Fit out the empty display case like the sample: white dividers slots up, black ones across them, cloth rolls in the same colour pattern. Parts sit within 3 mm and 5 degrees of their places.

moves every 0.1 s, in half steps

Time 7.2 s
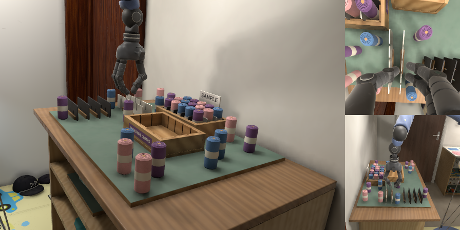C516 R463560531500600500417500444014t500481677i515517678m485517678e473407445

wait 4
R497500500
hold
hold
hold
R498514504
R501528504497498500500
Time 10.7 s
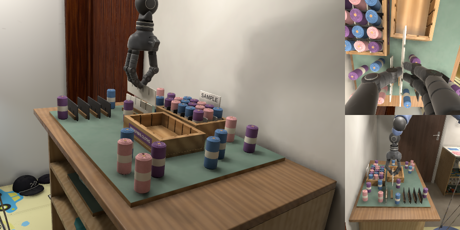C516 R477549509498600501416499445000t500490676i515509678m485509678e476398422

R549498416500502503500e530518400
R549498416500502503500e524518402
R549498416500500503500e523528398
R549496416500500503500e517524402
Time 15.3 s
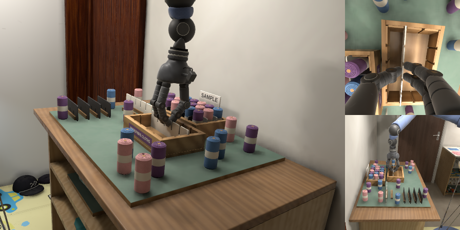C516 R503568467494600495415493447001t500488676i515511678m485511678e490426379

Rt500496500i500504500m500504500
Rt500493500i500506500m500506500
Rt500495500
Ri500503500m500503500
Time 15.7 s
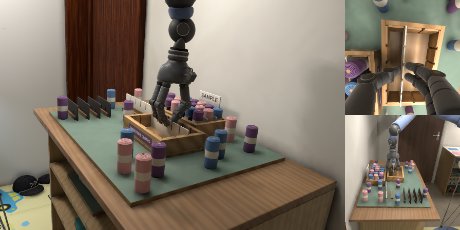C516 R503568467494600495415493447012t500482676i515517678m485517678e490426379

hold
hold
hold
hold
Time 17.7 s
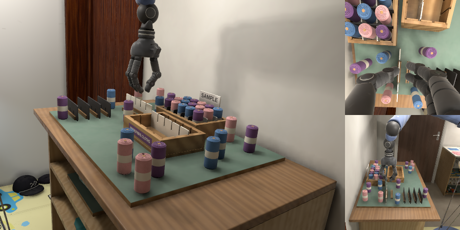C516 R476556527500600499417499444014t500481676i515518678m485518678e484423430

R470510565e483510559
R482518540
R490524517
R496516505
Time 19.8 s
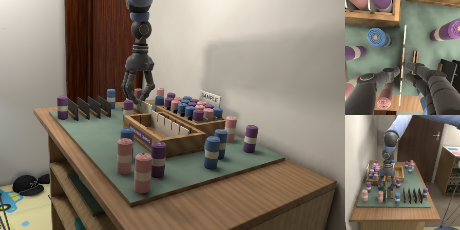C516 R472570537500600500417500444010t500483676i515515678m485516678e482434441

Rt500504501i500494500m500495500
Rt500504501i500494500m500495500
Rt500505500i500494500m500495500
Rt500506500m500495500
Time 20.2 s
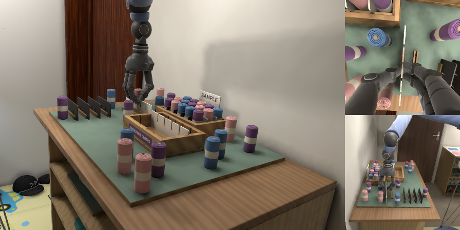C516 R472570537500600500417500444000t500487677i515510679m485510678e482434441

R498492501t500505498i500496498m500497499
R498476501498498501500t500512494i500491495m500492496
R498454501t500518490i500485492m500487493
R497432502t500519490i500484492m500486493e494450487
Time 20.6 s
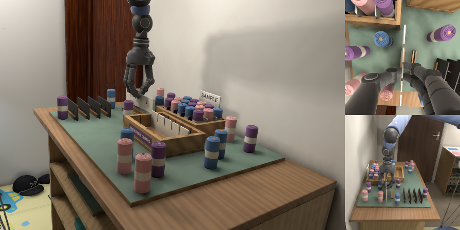C516 R472563537500600500418499443000t500489676i515509678m485509678e482431440

R497420500501502502500t500519490i500483492m500485493e491440484
R501412494
R507426473
R516458440500500503500
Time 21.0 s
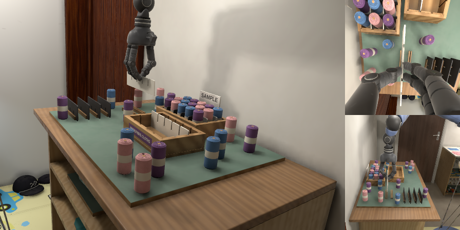C516 R473546532499600500417499444000t500489676i515509678m485509678e481418434

R525484414
R528498401500502503500
R527504400498502504500e517492407
R527508403498502504500e513492407
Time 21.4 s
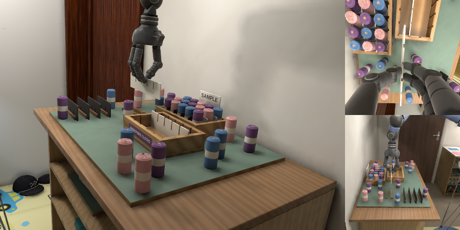C516 R480545510497600500417497445000t500489676i515509678m485509678e486416413

R526508405e510496407
R527506403500500503500e506496405
R527506403
R527506403500502503500
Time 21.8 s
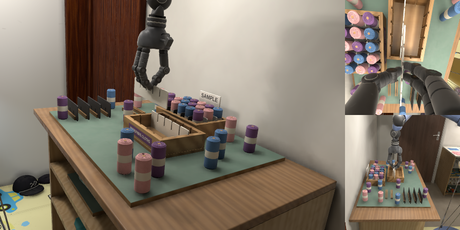C516 R486546488495600501416496445000t500489676i515509678m485509678e487415391

R527508403
R528508401e491494411
R524508409498500501500
R520510424
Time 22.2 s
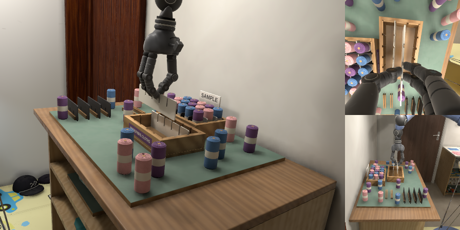C516 R492548467494600501416495446000t500489676i515509678m485509678e486416371

R515518448498500501500
R507524475
R500520493
R497510500
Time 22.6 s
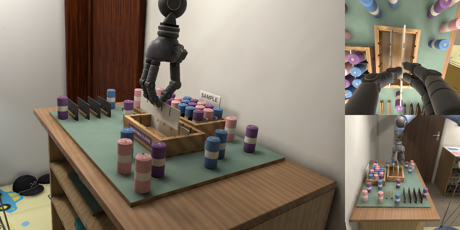C516 R494552461493600500416495446000t500489676i515509678m485509678e485419364

hold
hold
hold
hold
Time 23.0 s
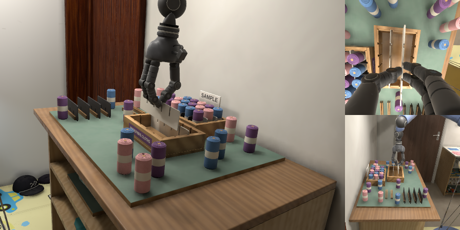C516 R494552461493600500416495446000t500489676i515509678m485509678e485419364

R497504502500504500500
R494510502500506500500
R494512502500504500500
R497510502
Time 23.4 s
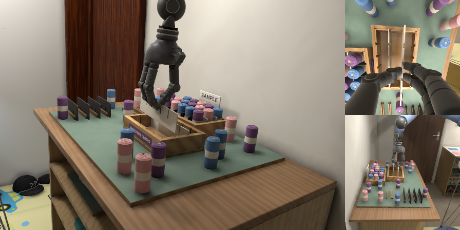C516 R494554461493600501414494448000t500489676i515509678m485509678e486420364

R498506501
hold
hold
R497500502
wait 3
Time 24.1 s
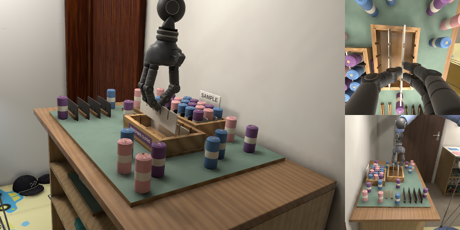C516 R494555461493600501414495448000t500489676i515509678m485509678e486421364

R498506501
R498510501
R499512498
R500510497
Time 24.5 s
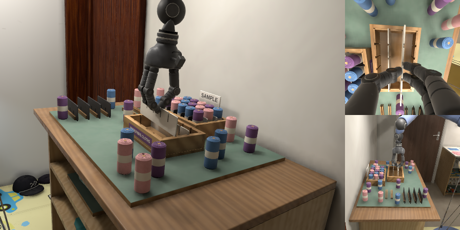C516 R494557461493600501414494448000t500489676i515509678m485509678e486422364

R499512498e500500500
R497514502499500498500
R495520503496500498500
R495528503495500496500
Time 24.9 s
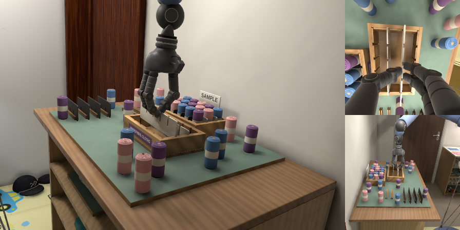C516 R494561461494600499414494448000t500489676i515509678m485509678e487423367

R496534505
R497534502
R498526501499500498500
R498520501
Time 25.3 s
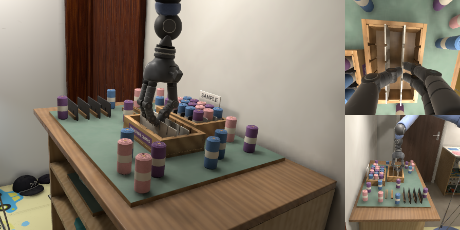C516 R494567462495600498414495449000t500489676i515509678m485509678e489427370

R497510502
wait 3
Rt500514494i500487495m500488495
Rt500505498i500496498m500496498
Rt500499500i500501500m500501500
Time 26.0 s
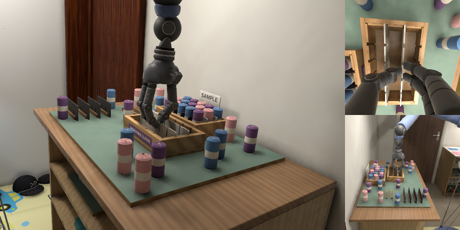C516 R494568462496600498414495449000t500489677i515509678m485510678e489428370

Rt500498500i500502500m500502500
Rt500497500i500503500m500503500
Rt500496500i500504500m500504500
Rt500494500i500506500m500506500
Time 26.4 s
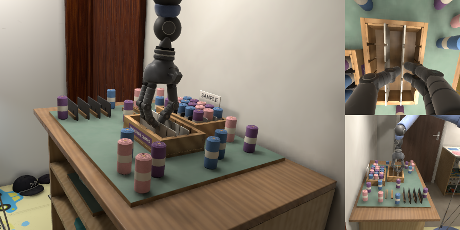C516 R494568462496600498414495449006t500484677i515513678m485514678e489428370

Rt500496500
hold
hold
hold
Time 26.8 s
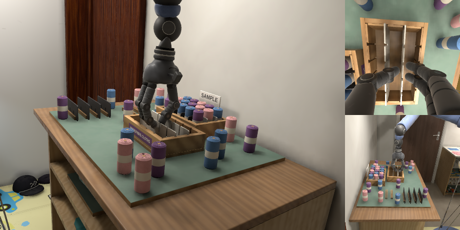C516 R494568462496600498414495449013t500481677i515517678m485517678e489428370

hold
hold
hold
hold
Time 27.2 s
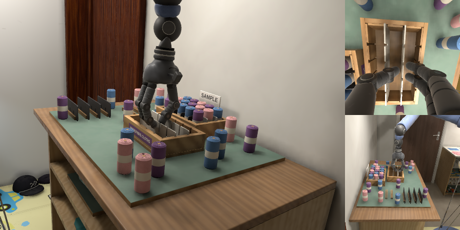C516 R494568462496600498414495449013t500481677i515517678m485518678e489428370

hold
hold
hold
hold
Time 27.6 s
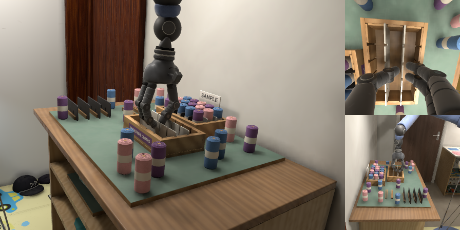C516 R494568462496600498414495449013t500481677i515517678m485518678e489428370

hold
hold
hold
hold
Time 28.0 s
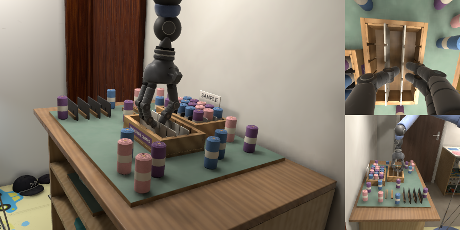C516 R494568462496600498414495449013t500481677i515517678m485518678e489428370

hold
hold
hold
hold
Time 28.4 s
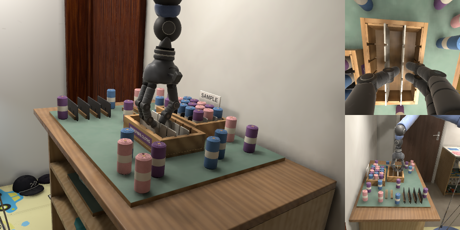C516 R494568462496600498414495449013t500481677i515517678m485518678e489428370

hold
R497480502
R492458506e491466494
R468448520e491462509
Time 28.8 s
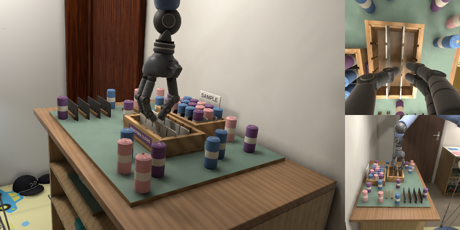C516 R492562462496600498414495449013t500481677i515517678m485518678e488425369

R439454538e496470525
R421470551e500478542
R414486559500498500500e503488552
R411496561e504496561
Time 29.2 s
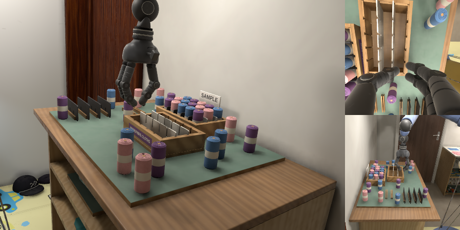C516 R475556474496600498415496448013t500481677i515517678m485518678e488420379

R408500560502498499500
R410500559500498497500
R407500559
R406500562502498499500e495498580
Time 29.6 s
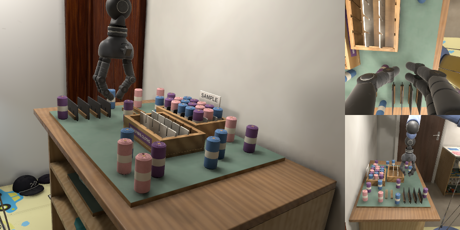C516 R455556488498600498415497447013t500481677i515517678m485518678e489421397

R408500560502496499500e492496582
R408500560e490500586
R408500563502498499500e488502587
R411502561502498499500e482502589
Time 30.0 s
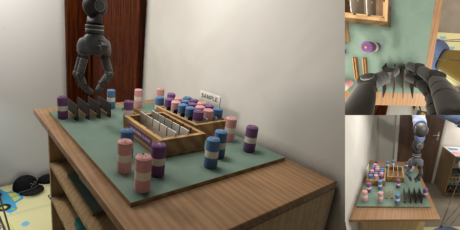C516 R434555501499600499416499445013t500481677i515517678m485518678e486421418

R410502559e478502589
R410502557500498500500
R413502557
R422508553
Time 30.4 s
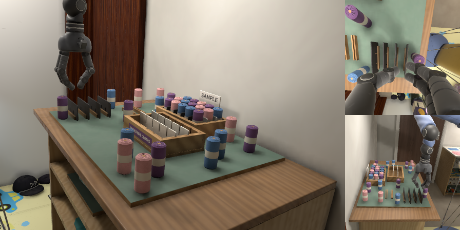C516 R415556514500600499417499444013t500481677i515517678m485518678e480422440

R435514544
R460522526502500499500
R483526510
R494518502
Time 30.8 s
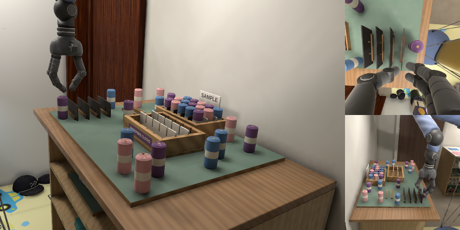C516 R407560519500600499417500444013t500481677i515517678m485518678e476427452

hold
hold
hold
hold
R498514504
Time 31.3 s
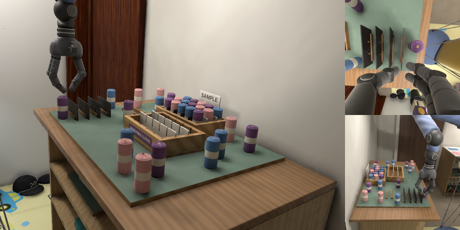C516 R407560519500600499417500444013t500481677i515517678m485518678e476427452

R499528508500498500500
R499534506e504512502
R500532503
R496528501
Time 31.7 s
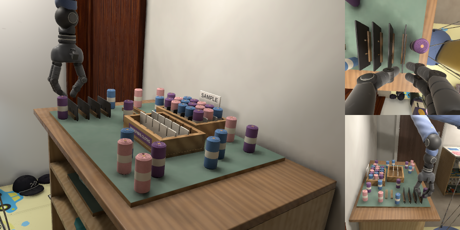C516 R408567520500600499417500444013t500481677i515517678m485518678e476431454

R496524501
R498516501
R500510500
hold
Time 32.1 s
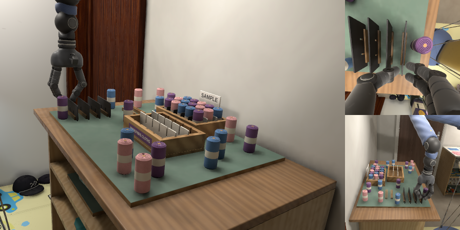C516 R408570520500600499417500444013t500481677i515517678m485518678e476434455

R497502500
hold
hold
Rt500505500i500495500m500496500
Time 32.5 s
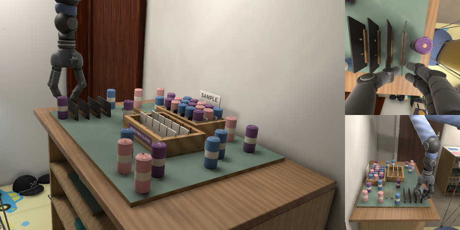C516 R407570520500600500417500444013t500481677i515517678m485517678e476434455

Ri500494500m500495500
Rt500505500i500494500m500495500
Rt500505500i500494500m500495500
Rt500505500i500494500m500495500
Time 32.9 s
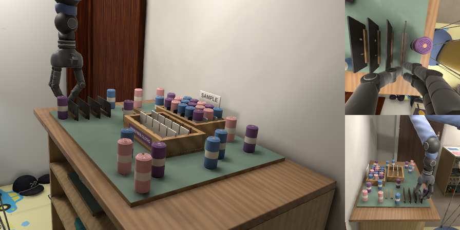C516 R407570520500600500417500444001t500488677i515511679m485512678e476434455

Rt500501500i500499500m500495500
Rt500504498i500496498m500498499
Rt500512494i500490495m500493496
Rt500519490i500485492m500488493
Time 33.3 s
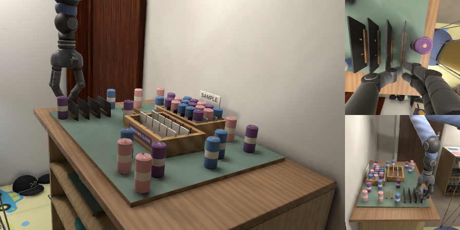C516 R407570520500600500417500444000t500489676i515509678m485510678e476434455

R498502501t500520489i500484492m500486493
R498500501t500519490m500487494
R498484501i500484493
R498466501
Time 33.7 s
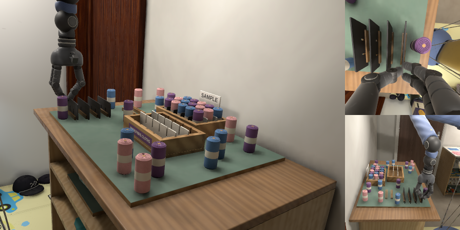C516 R408568520500600500417500444000t500490676i515509678m485509677e476433454

R500444500500490500500
R503430498500480500500
R524432483498470501500e500430456
R547446466496462501500
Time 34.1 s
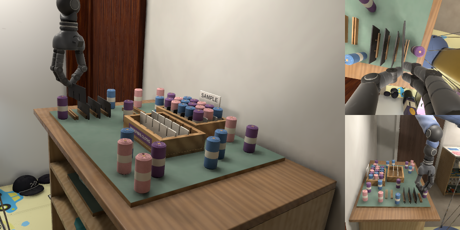C516 R412553517500600499429499430000t500490676i515509678m485509677e476421448

R568468451497456500500
R578490444497452500500
R581498442497446500500
R583498444496444498500e514464416
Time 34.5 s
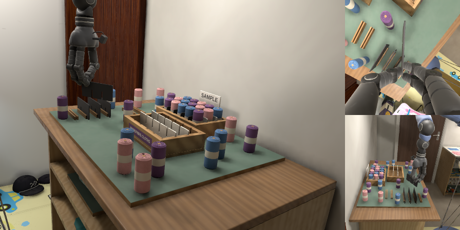C516 R430550505501600498461498408000t500490676i515509678m485509677e481414430

R581498445496442498500e509464420
R580498443496442498500e506468419
R582496442498442497500
R582496442498444497500
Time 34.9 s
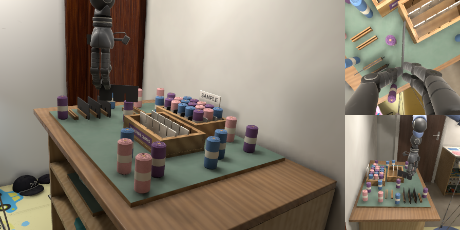C516 R449549491504600497505497400000t500490676i515509678m485509677e483408412

R583496444498446497500
R581498445499448496500e498478418
R580498443499454496500e497478416
R578498444499460496500e496488419
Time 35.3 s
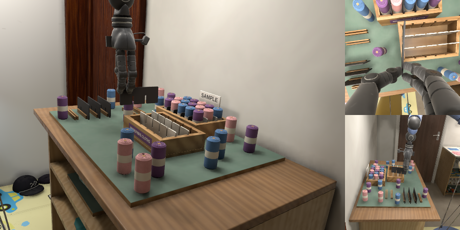C516 R468548478507600499541496409000t500490676i515509678m485509677e483404394

R571502452499468498500e496494429
R557508462499480498500e498500445
R534516476499490498500e501506467
R513522491e504510488
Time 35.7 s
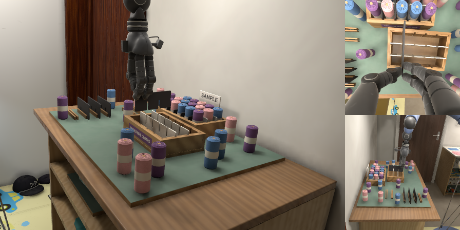C516 R479551471507600499553495415000t500490676i515509678m485509677e483405382

R503516500
hold
hold
hold
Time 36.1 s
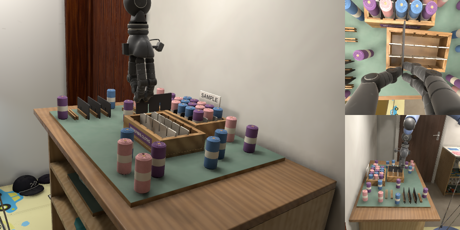C516 R479552471508600499553495415000t500490676i515509678m485509677e483406383

hold
hold
R493504500502502499500
R488506501502504499500
R491506501500504497500
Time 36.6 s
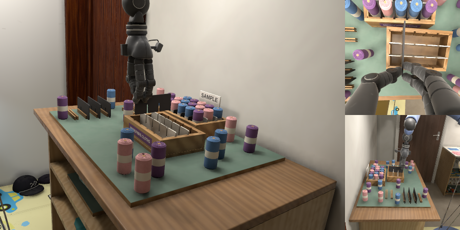C516 R478553470508600500552495414000t500490676i515509678m485509677e484406382

R495504503
hold
hold
R497500500
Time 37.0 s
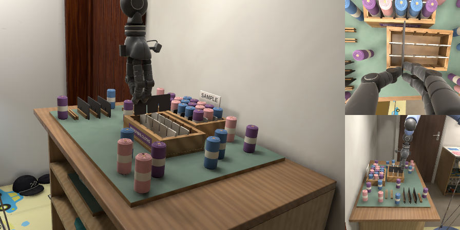C516 R478553471509600500551495414000t500490676i515509678m485509677e484407383

hold
hold
hold
R498510504
R498518504501502502500
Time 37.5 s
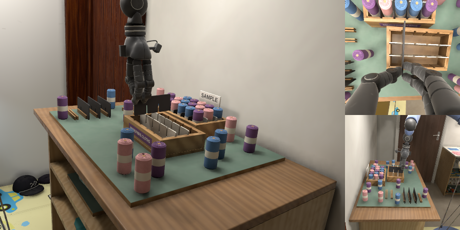C516 R478554471509600500551495414000t500490676i515509678m485509677e484407383

R498520501
R498516501500500500500
R494514499
R494512499
